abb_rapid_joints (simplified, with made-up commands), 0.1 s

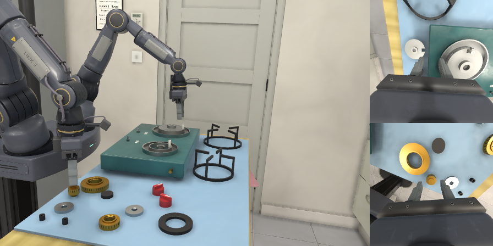R joints 22 12 4 124 -31 42 -27, 336 -324 926, 0 0 -100, 52 -85 0, 46. L joints -22 30 -36 94 -2 52 -9, 499 282 984, 9 0 -100, 1 -100 0, 40. Torso joints 531. Base. Camera 763 -989 1274, -18 95 -24, 98 20 5
T_ROB_R: MoveAbsJ [21.6,12.4,3.5,123.7,-30.7,41.5,-27.0], v10, fine, tool0;
T_ROB_R: g_MoveTo 46.5;
T_ROB_L: MoveAbsJ [-21.5,30.3,-36.2,94.2,-1.8,51.9,-8.8], v10, fine, tool0;
T_ROB_L: g_MoveTo 40.2;
Set_torso [531.0];
Set_base [0.0,0.0,0.0];

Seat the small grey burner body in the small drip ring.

T_ROB_L: MoveAbsJ [-15.2,30.2,-30.9,92.2,-3.3,53.5,-26.0], v300, fine, tool0;
